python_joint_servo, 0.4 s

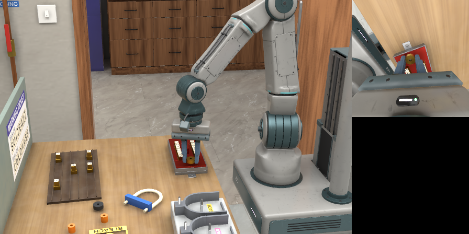R joints -79 -10 -71 140 -14 44 -55, 342 14 46, 0 0 -100, 96 -30 0, 25. Torso joints 428. Base. Camera 578 1313 737, -13 -91 -39, -99 14 0
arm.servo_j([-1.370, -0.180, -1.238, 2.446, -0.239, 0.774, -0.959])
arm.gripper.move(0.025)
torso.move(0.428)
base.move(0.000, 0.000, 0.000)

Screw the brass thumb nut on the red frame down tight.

arm.servo_j([-1.108, -0.102, -1.010, 2.447, -0.131, 0.753, -0.075])
arm.gripper.move(0.000)
